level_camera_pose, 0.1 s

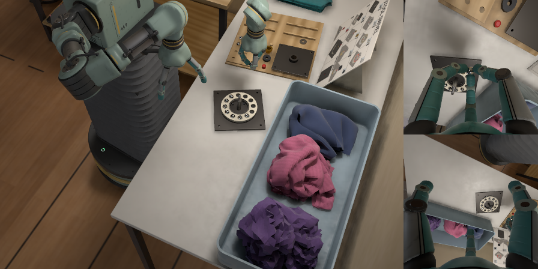R -97 994 863, 0 100 0, 55 0 83, 142, tips 0 -82 147, 71 41 147, -71 41 147. L 164 1197 1109, 0 100 0, 81 0 59, 13, tips 0 14 146, 13 -8 146, -12 -7 146. Base. Camera 2110, -2 83 55, 100 2 0
R476748466500600500555500583142t500500500i500500500m500500500 L541799527500600500581500559013t500500500i500500500m500500500 B500500500

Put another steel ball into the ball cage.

L541800511501600500573500568000t500494497i492505496m507504496
